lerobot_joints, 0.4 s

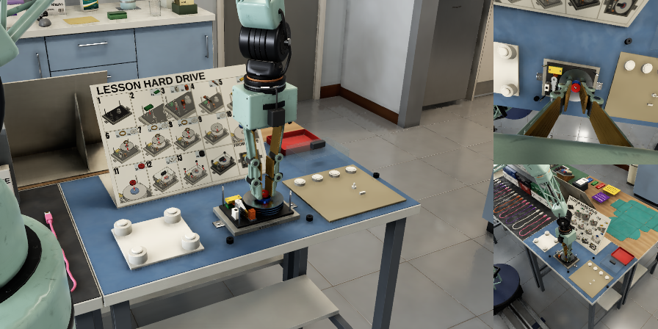R joints -12 56 106 -2 18 127, 762 158 68, 0 -1 -100, 93 -38 0, 22. Torso joints 288. Base. Camera -110 -517 665, 69 57 -44, 64 -77 0
{"j1.pos": -12.4, "j2.pos": 55.6, "j3.pos": 106.3, "j4.pos": -2.2, "j5.pos": 18.3, "j6.pos": 126.8, "grip.pos": 13, "t1.pos": 287.6, "forward.pos": 0.0, "left.pos": 0.0, "turn_left.pos": 0.0}

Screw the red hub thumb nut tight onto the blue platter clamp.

{"j1.pos": -12.1, "j2.pos": 55.6, "j3.pos": 106.4, "j4.pos": 0.4, "j5.pos": 18.0, "j6.pos": 163.1, "grip.pos": 9, "t1.pos": 287.6, "forward.pos": 0.0, "left.pos": 0.0, "turn_left.pos": 0.0}
